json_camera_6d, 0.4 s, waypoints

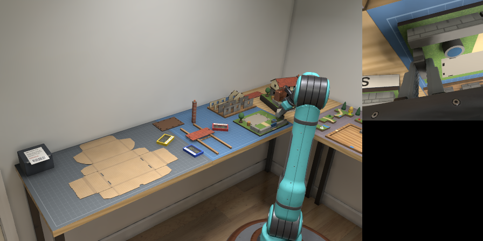R 568 -31 2004, -33 57 75, -79 26 -55, 13. Base. Camera 942, 3 -88 -47
{"arm": {"position": [0.568, -0.031, 2.004], "rotation": [0.509, 0.779, -0.366, -0.794, 0.261, -0.549], "gripper": 0.013}, "base": [0.000, 0.000, 0.000]}

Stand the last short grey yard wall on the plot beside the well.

{"arm": {"position": [0.568, -0.027, 2.006], "rotation": [0.509, 0.779, -0.366, -0.795, 0.263, -0.547], "gripper": 0.007}, "base": [0.000, 0.000, 0.000]}
